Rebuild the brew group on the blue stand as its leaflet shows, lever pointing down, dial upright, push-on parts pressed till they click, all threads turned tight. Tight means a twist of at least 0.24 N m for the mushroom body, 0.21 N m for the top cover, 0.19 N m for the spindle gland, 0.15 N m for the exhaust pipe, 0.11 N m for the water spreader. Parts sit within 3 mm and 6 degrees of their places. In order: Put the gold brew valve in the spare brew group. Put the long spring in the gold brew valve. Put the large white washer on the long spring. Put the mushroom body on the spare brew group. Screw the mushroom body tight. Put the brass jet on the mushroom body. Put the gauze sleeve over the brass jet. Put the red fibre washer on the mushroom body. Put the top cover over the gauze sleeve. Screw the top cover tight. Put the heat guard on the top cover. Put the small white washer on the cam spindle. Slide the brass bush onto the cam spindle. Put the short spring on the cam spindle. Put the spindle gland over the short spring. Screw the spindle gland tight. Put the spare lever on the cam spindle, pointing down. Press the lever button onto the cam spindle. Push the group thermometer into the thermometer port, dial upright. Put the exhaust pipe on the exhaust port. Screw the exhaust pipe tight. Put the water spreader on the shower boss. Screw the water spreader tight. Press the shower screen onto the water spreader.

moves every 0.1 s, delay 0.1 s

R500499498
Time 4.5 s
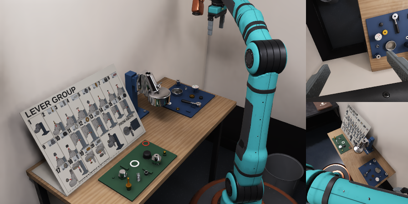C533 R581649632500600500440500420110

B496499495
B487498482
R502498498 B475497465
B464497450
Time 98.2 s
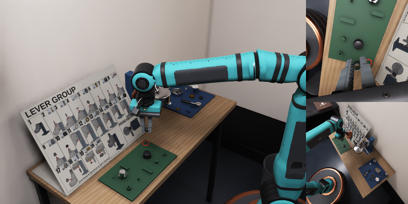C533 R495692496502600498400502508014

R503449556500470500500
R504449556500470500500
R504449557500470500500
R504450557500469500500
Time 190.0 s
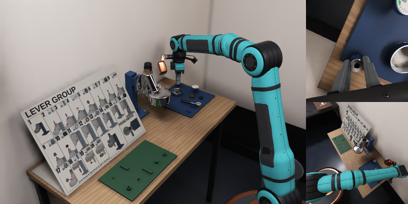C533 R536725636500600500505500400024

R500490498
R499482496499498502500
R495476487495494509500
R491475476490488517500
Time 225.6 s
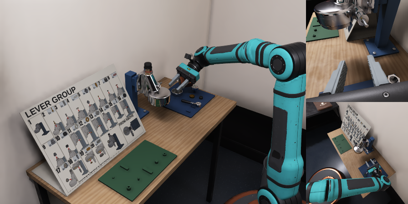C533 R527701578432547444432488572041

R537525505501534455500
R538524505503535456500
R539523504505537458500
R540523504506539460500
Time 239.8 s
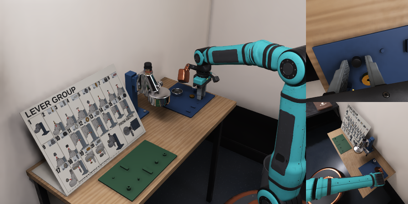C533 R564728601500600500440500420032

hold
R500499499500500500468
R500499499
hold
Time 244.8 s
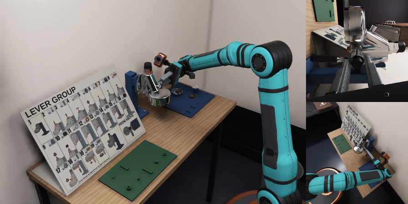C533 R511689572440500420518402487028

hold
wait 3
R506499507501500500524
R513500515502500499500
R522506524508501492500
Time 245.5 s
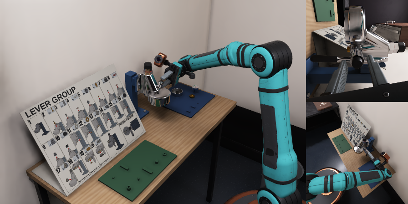C533 R512689574440501420517403486052

R528512528515502484500
R534518531523504476500
R538522532528505471500
R540525534532506469500
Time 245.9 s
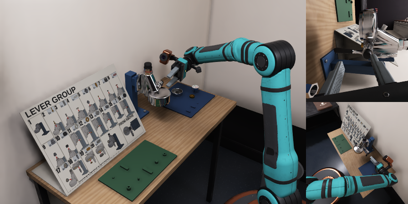C533 R523695584441532426494407465052

R541525535534506468500
R543525537535506467500
R544524538535505467500
R546523539535505467500
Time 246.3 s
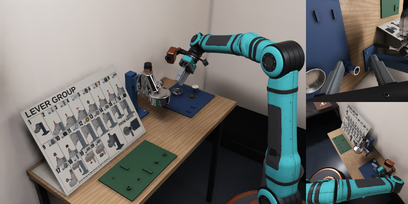C533 R537704597457576451459436435052

R546522539535504468500
R544520538533503471500
R540518534529502474500
R531514527523501480500
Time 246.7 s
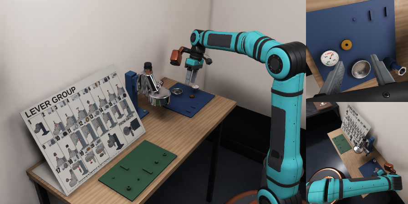C533 R552712610487598485441480421052

R522510519516500485500
R512505510510500492500
R505503504505500496500
hold
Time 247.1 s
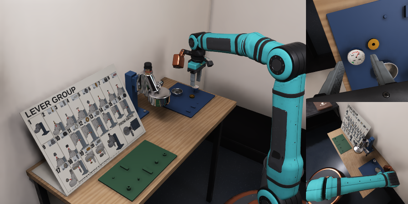C533 R558715615499600500440499420052

hold
hold
hold
R500505499
R500511499
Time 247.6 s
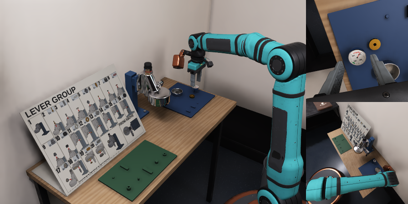C533 R558715615500600500440500420052

R500515499
R500515498
R500512499
R500509499
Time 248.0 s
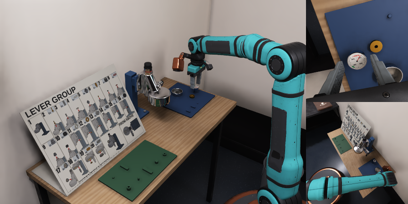C533 R558720615500600500440500420052

R501505499
R501502499
hold
R500499499
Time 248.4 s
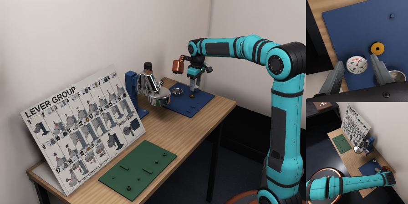C533 R558722615500600500440500420052

R500499499500500500460
R500499499500500500460
R500499499500500500460
R500498499500500500490
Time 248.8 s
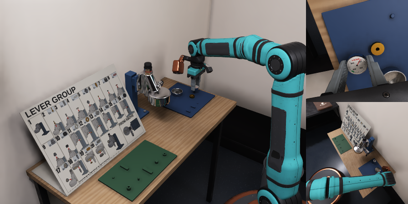C533 R558723615500600500440500420036

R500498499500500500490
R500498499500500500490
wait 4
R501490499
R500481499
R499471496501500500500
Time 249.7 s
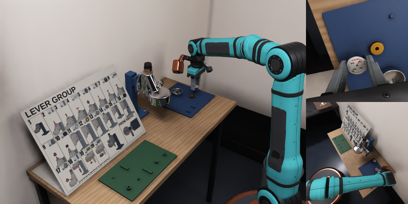C533 R558721615500600500440500420036

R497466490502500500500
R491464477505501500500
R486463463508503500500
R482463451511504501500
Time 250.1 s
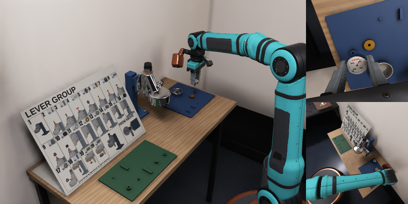C533 R556710611500600503439503421038

R480464445513504503500
R478465443513503505490
R477465443514503507490
R477465444514502509490
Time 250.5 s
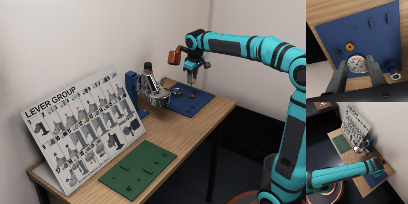C533 R548697590496598521435513425036

R477464443514502512500
R477463443514500514500
R476463443514499517500
R475464442515497520500
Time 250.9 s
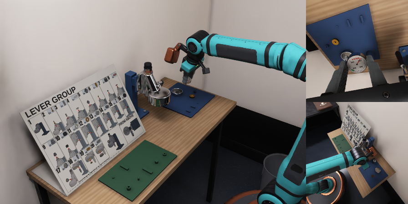C533 R539685571483591537432516429036

R473465442516496523500
R470468441517493527500
R467472442517491530500
R467479446514490530500
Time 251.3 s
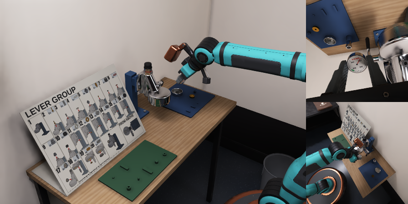C533 R529674551456573552432511427036

R469485453511490527500
R474492465507491521500
R480496477504493515500
R488499488502495508500
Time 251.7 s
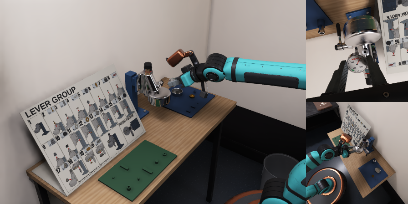C533 R521670539435554553438502422036

hold
hold
hold
hold
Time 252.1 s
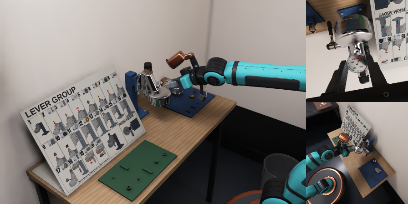C533 R519670537431550552440500420036

hold
R497502502
R493504505
R489507507
R488507508
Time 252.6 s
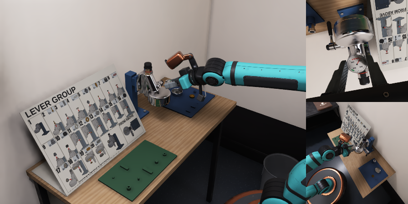C533 R517671538431551552440500420036

R490506507
R493504505
R495503503
R497501502
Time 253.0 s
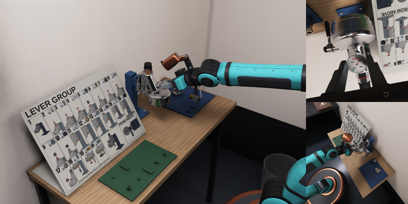C533 R514674540431551552440500420036

R497501502
R497501502500500501500
hold
hold
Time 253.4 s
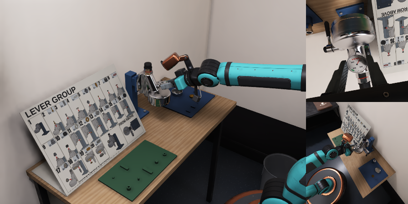C533 R514674540431550552440500420036

hold
R498500501
R499499501
hold
R500500501
R499500500
hold
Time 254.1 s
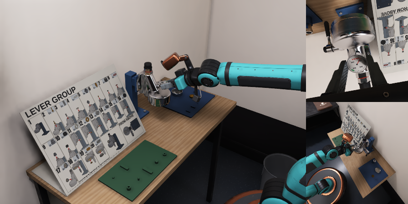C533 R514674540431550552440500420036

R498500501
R497501502
hold
hold
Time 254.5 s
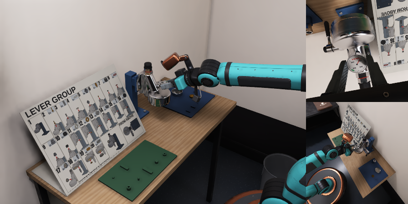C533 R514674540431550552440500420036

R498500501
R499499501
hold
R500499501
R500500501
hold
